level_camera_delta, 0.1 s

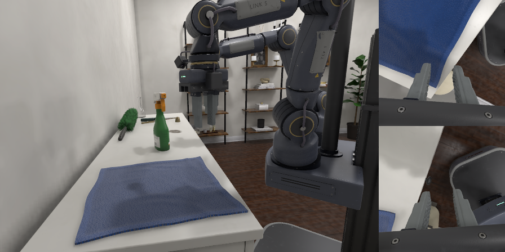R 85 130 869, -1 100 0, 83 1 56, 30. L 34 102 506, 0 100 1, 83 0 56, 30. Camera 1072, -1 22 98, 100 4 0

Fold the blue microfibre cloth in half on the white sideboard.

R485509449499511502500 L519515468499511500500
